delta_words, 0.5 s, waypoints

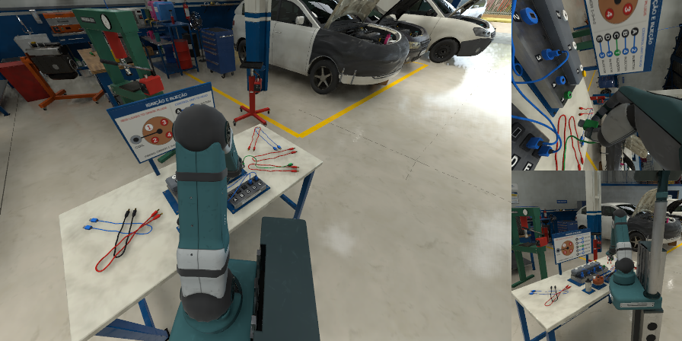R -72 626 677, 45 77 46, -55 -18 82, 5, tips 15 33 124, 15 61 125, 7 45 62. Base. Head -85 45. Camera 1628, 0 71 71, 100 0 0

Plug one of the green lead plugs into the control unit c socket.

R right 3 down 39 near 24 tipaway 3 ccw 5 tipright 9 close 5t501513496i502488496m500499500 B500500500 E499500
